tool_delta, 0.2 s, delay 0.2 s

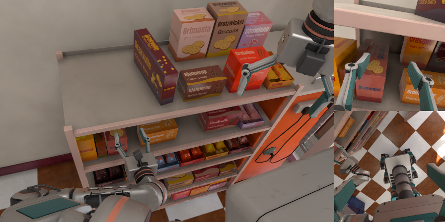R 281 403 379, 0 100 0, 95 0 -32, 144. L -50 822 553, -33 16 93, 94 6 32, 82. Camera 998, 8 77 64, 99 -11 0

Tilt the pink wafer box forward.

R500500500500500500501 L478458569501495509500
